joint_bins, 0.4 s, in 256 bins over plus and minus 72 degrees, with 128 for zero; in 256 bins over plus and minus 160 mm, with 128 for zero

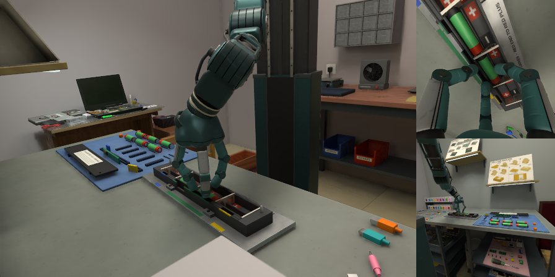R joints -25 38 44 -39 -90 -78, 549 140 900, 0 0 -100, -27 96 0, 32, tips 0 -24 152, 23 13 152, -20 12 152. Torso joints 811. Base. Camera 943 507 1161, -72 -63 -29, -64 77 -8

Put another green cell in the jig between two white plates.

129 124 141 128 122 122 89 128 121 128 134 132 129 122 132 128 128 128 128 128
